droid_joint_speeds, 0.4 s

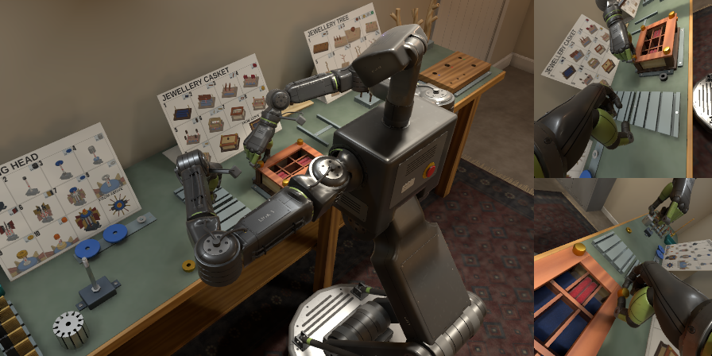R joints 81 16 -92 85 108 -52 -45, 430 90 82, 1 6 -100, -24 97 6, 8, tips 17 31 106, 18 63 108, 7 44 69, -10 40 61, -21 39 55. L joints 107 96 -106 124 105 -57 -26, 353 323 159, 0 -1 -100, -64 77 -1, 16, tips 17 -25 107, 18 -69 107, 6 -43 74, -10 -41 66, -21 -39 60. Torso joints 392. Base. Camera -509 877 1125, 56 -49 -67, -66 -75 -1

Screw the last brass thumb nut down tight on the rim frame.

[0.33, 0.10, -0.47, 0.55, -1.20, 0.59, 2.35, 1.00, 0.000, 0.000, 0.000, 0.000, 0.000, 0.000, 0.000, 0.000, -0.007, 0.000, 0.001, -0.008, -0.001, 0.003, -0.006, 0.00, 0.00, 0.00, 0.00, 0.00, 0.00, 0.00, 0.83, 0.000, 0.000, 0.000, 0.000, 0.000, 0.000, 0.000, 0.000, 0.000, 0.000, 0.000, 0.000, 0.000, 0.000, 0.000, 0.001, 0.000, 0.000, 0.000]
